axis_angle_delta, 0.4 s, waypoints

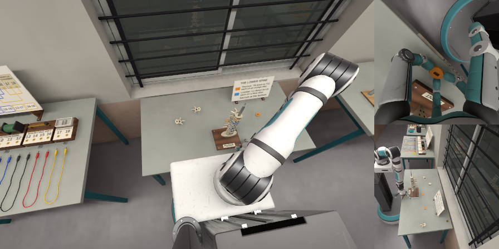R 245 -232 13, 0 0 -100, 12 99 0, 29, tips 0 -23 132, 93 -30 143, 13 18 132, -13 18 132, -103 -33 138. Base. Camera 6 174 981, 47 -8 -88, -16 -99 0

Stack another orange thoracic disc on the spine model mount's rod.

position: 2.1 -2.1 9.2; rotation: -0.01 0.00 -1.00 16.1; gripper: 1.4; thumb: 0.0 0.1 -0.1; index: 0.0 0.0 0.0; middle: -0.2 -0.2 -0.1; ring: 0.2 -0.2 -0.1; little: 0.1 0.0 0.0
base: 0.0 0.0 0.0
